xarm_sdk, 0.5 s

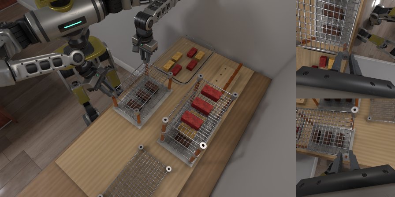R 377 1 180, 38 32 -87, 65 -76 0, 20. L 297 236 176, 0 0 -100, -95 -31 0, 21. Base. Camera 840 -101 828, -44 28 -85, 56 83 -1
right.set_servo_cartesian([377.0, 1.1, 179.5, 179.8, -29.9, 40.4])
right.set_gripper_position(154)
left.set_servo_cartesian([296.8, 236.5, 176.2, 179.8, 0.2, -71.8])
left.set_gripper_position(165)
base.move(0.0, 0.0, 0.0)

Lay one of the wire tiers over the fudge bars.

right.set_servo_cartesian([374.7, 8.1, 173.7, 179.8, -29.9, 40.6])
right.set_gripper_position(0)
left.set_servo_cartesian([294.6, 242.8, 170.7, 180.1, 0.0, -71.7])
left.set_gripper_position(4)
